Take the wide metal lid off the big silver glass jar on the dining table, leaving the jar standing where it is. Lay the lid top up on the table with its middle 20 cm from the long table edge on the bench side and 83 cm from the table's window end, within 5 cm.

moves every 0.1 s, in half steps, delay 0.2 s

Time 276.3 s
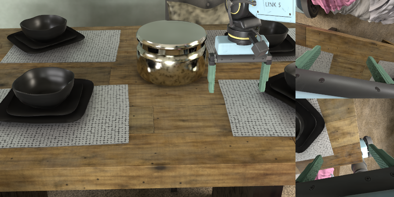C531 R708617528500600500600500502110e780573511 L552621464500600500400500499110e592551402

hold
R500506500 L500506500
R500520500e500518500 L500520500e500518500
R500536500e500536500 L500536500e500536500
R500546500e500546500 L500546500e500544500
R500544500e500544500 L500544500e500542500
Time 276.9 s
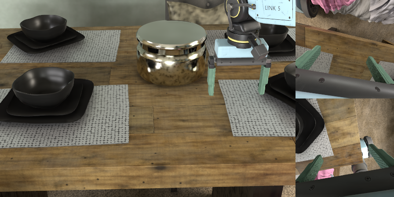C531 R708623528500600500600500502110e780577511 L552627464500600500400500499110e592555402

R500536500e500538500 L500536500e500540500
R500522500e500526500 L500522500e502530500
hold
hold
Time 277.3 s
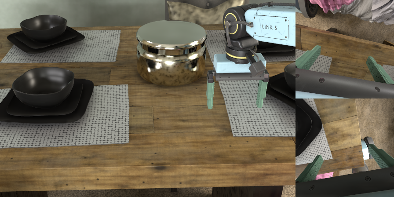C531 R708629528500600500600500502110e780585511 L552633464500600500400500499110e592563402

hold
R500502500
hold
L501502506500500502500
L503502518503502504500
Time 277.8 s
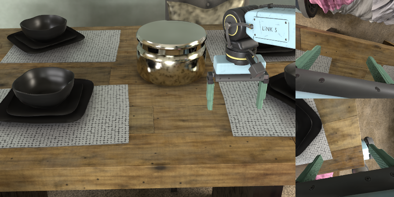C531 R708629528500600500600500502110e780585511 L552633464500600500400500499110e592563402

L505502538503506507500
L508504560507508513500
L509508580510510520493
L512508595511512524500
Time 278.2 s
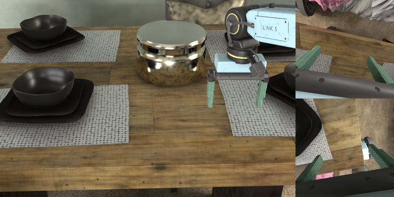C531 R708629528500600500600500502110e780585511 L553633470496600502400496502110e591564405

L512508606514514528485
L509510610514514528500
L509508610516516529489
L507508609516516529500
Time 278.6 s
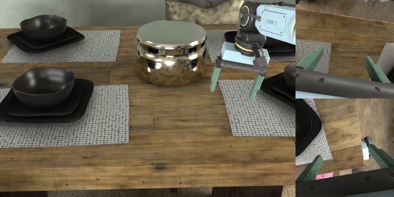C531 R708629528500600500600500502110e780585511 L555635491478597512403477510094e587570415

L507506607516516531489
L504506603514516532500
L503506599514516532489
L500506594516516531500
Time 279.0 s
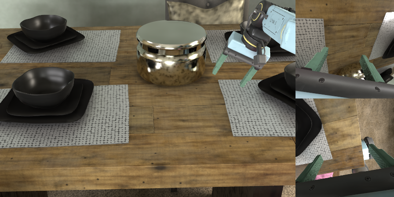C531 R708629528500600500600500502110e780585511 L557637514460588526413455517072e584581428

L497506590516516531491
L494506587514516532500
L494506583514516532494e511550545
L493504579516516531500e512540542
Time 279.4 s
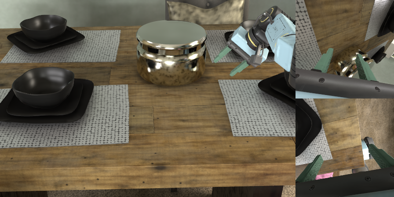C531 R708629528500600500600500502110e780585511 L557638535445573540428434521052e584596439

L492502575516516531500
L489504569514516532500
L486504566514516532500
L484504562514516532500
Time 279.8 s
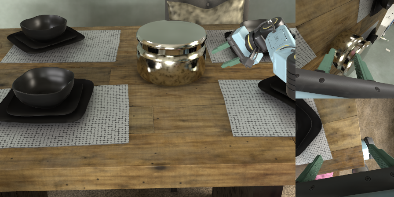C531 R708629528500600500600500502110e780585511 L555639552436554555447417519046e587605448

L483504558514516532497
L482504552514518532497
L481504549514518532500
L478502545514516532500
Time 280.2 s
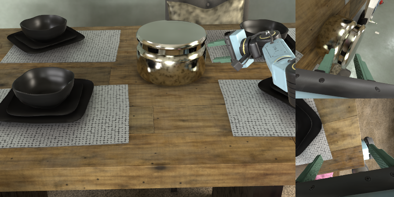C531 R708629528500600500600500502110e780585511 L552640565433532567470406515043e591613455

L481504536514514528500
L486504523508510521500
L490502510504506511500
hold
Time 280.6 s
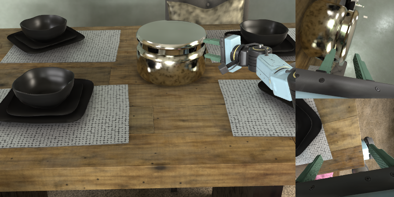C531 R708629528500600500600500502110e780585511 L548641574437511577492401507043e596619460

hold
hold
L491502514500500500497
L481502530
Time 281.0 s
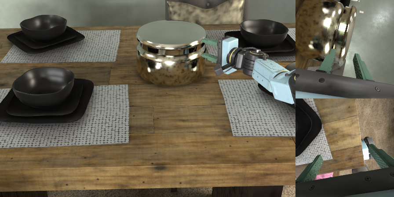C531 R708629528500600500600500502110e780585511 L547640575438508578495400506043e597620461

L473502540
L473502540
L479502529
L487502517
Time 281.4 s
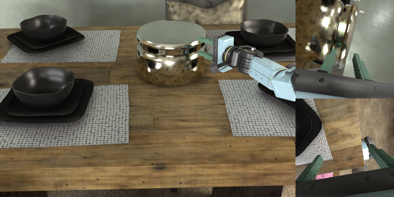C531 R708629528500600500600500502110e780585511 L543641581438508578495400506040e604621472

L493500507
hold
hold
L500500500500500500460
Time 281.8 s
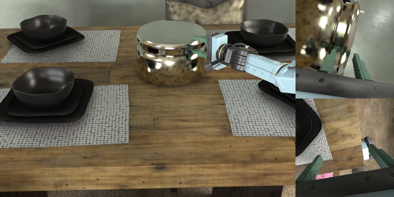C531 R708629528500600500600500502110e780585511 L541641585438508578495400506040e607620477

hold
hold
hold
L500500500
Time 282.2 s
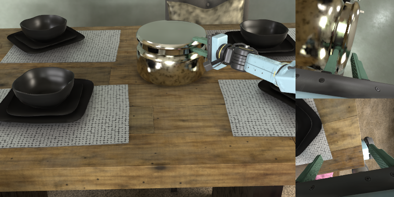C531 R708629528500600500600500502110e780585511 L541641585438508578495400506024e607620477

L500490498
L502480498
L504472491
L511472486
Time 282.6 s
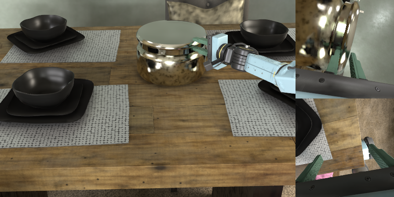C531 R708629528500600500600500502110e780585511 L541640585438508578495400506024e605619475

L515476481
L518482478500500500500
L517492480500500500500
L513500485500500500522
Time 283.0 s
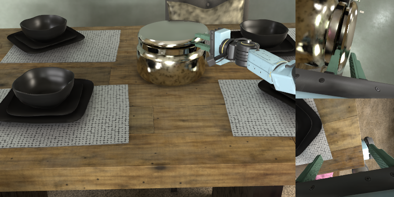C531 R708629528500600500600500502110e780585511 L543635582438509578494400507024e599617467

L507502493
hold
hold
hold
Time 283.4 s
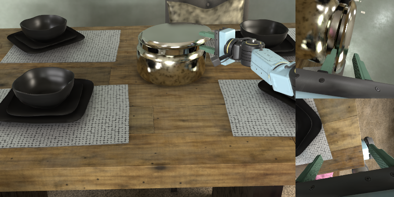C531 R708629528500600500600500502110e780585511 L545635579438510578494401508046e597617464

L497506505
L490512512
L485512519
L482508524
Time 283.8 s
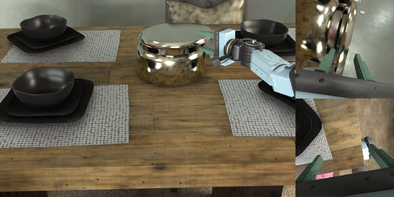C531 R708629528500600500600500502110e780585511 L545636579438510578494400508046e599618466

L484504521
L489502514
hold
hold
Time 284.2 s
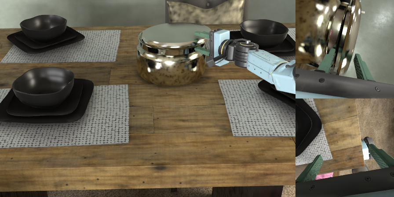C531 R708629528500600500600500502110e780585511 L541638584438510578494400508046e604618474

L500500500
L500502500500500500460
L500500502500500500460
L500500500500500500460
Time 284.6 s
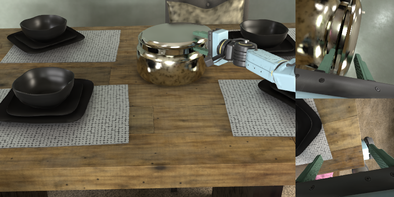C531 R708629528500600500600500502110e780585511 L541638584438510578494400508041e604618474

hold
L500496500502500502500
L502490498
L503482495505500505500
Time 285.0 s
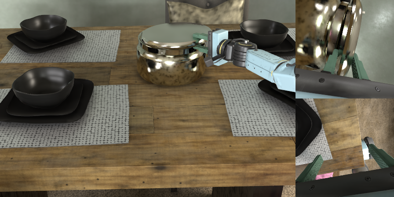C531 R708629528500600500600500502110e780585511 L541638585438509578494400507032e604619474

L505472493512500508500
L507468493514500509500
L506474491510500508500
L505480493508500509500
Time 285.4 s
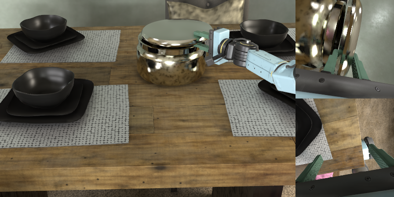C531 R708629528500600500600500502110e780585511 L542634584438504578497400503032e603619472

L503488495507500505500
hold
L502496500505500503500
hold
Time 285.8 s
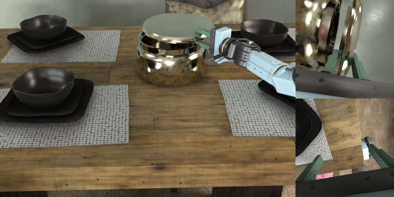C531 R708629528500600500600500502110e780585511 L542632583438500578500400500032e602620471

hold
hold
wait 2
L504490497
hold
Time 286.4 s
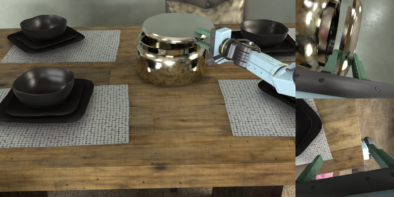C531 R708629528500600500600500502110e780585511 L542632583438499578500400499032e603620471

L503492495
hold
hold
L500494488
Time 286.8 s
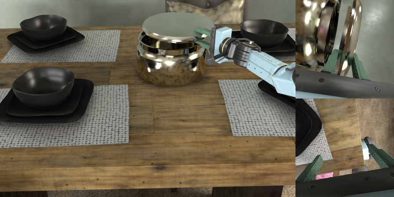C531 R708629528500600500600500502110e780585511 L542632583438499578500400499032e602620470

L499494472
L494494446e460490439
L494494426
L490494408
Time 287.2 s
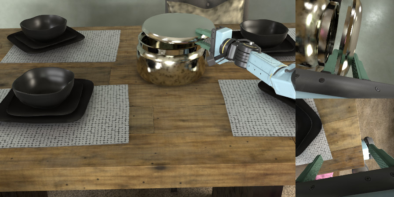C531 R708629528500600500600500502110e780585511 L542632579438500578500400500032e597619463

L490492398
L489492392
L489494390
L489496392
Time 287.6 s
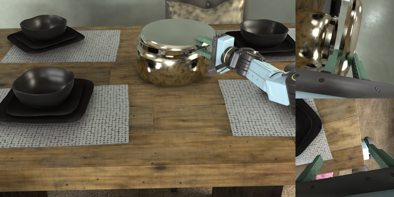C531 R708629528500600500600500502110e780585511 L540632558438500578500400500032e587609442

L490498394503502504500
L490506394
L485512393500500500500e504408481
L486522395495498495500e509420484
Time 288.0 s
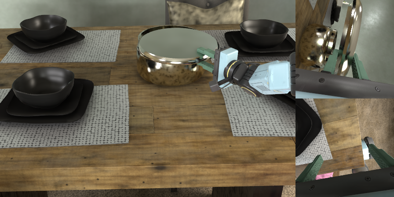C531 R708629528500600500600500502110e780585511 L538633535438500579500400500032e583585432

L484528397491498494500e510436488
L486548405486500491500e509456492
L484564416484500489500e503484495
L486578438486500491500
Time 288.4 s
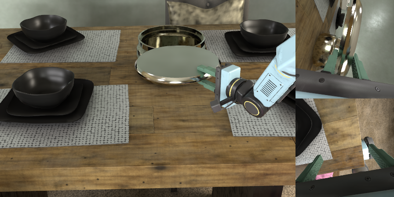C531 R708629528500600500600500502110e780585511 L536639512438509578495400507032e585571430

L490580461493498493500
L496568478497498496500
L498548490500500500500
L499530496
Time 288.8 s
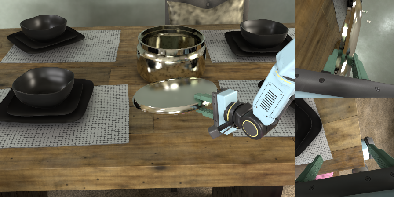C531 R708629528500600500600500502110e780585511 L534656500439523576486403518032e584577430

L502524498
L500514500
L500508500
L500502500
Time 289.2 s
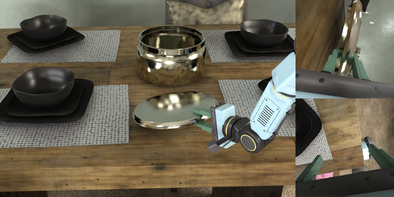C531 R708629528500600500600500502110e780585511 L534664499440523576486403518032e583583430

hold
hold
hold
hold
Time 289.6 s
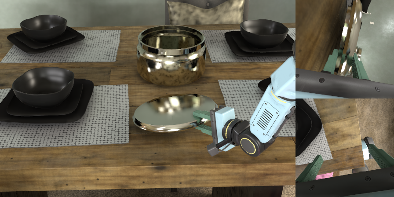C531 R708629528500600500600500502110e780585511 L534665499440523576486403518032e583584430

hold
L498498502
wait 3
L500500500
L500504500
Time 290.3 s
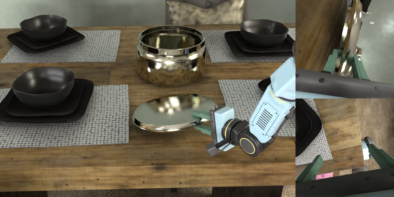C531 R708629528500600500600500502110e780585511 L534665499440523576486403518032e583584430

hold
hold
hold
hold
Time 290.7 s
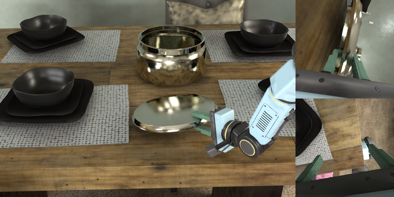C531 R708629528500600500600500502110e780585511 L533666499440522577486403518032e583586430

hold
L502502500
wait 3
L500500500497500496528
hold
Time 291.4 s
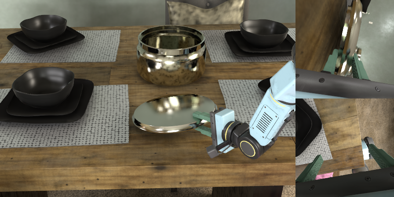C531 R708629528500600500600500502110e780585511 L534666499439522577487402517032e583586430

hold
hold
hold
L500502500495500497500
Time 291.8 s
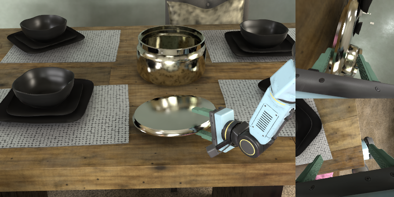C531 R708629528500600500600500502110e780585511 L534666500440523576485403518060e583586430

L500508500491500494500
L500514500481500487500
L500520500476500482500
L502522500476500480500
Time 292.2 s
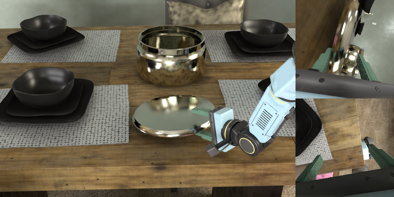C531 R708629528500600500600500502110e780585511 L533668500441532574480405526060e583583430

L504522497478500482500
L505512493488500490500
L509506486495500497500
L515504481498500498500
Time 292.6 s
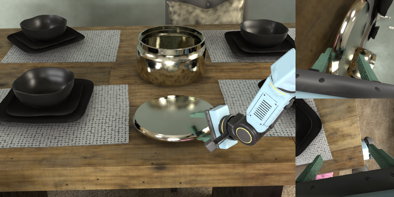C531 R708629528500600500600500502110e780585511 L534672499446549569470413538060e584580431

L518504478
L518504476
L519504474
L523502469
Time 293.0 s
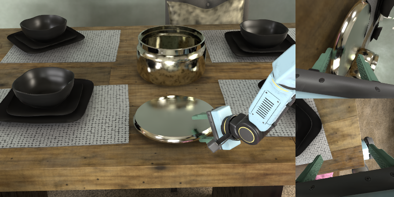C531 R708629528500600500600500502110e780585511 L536672496446549568470413538059e584577430

L528494466
L531472461
L529446462
L524436469
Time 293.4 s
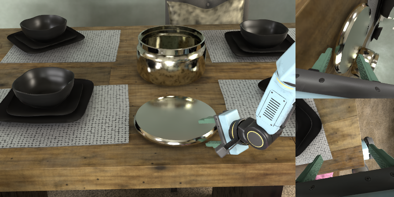C531 R708629528500600500600500502110e780585511 L541671490446550568469413539060e585571430

L518438478
L511454486
L507470493
L502486498
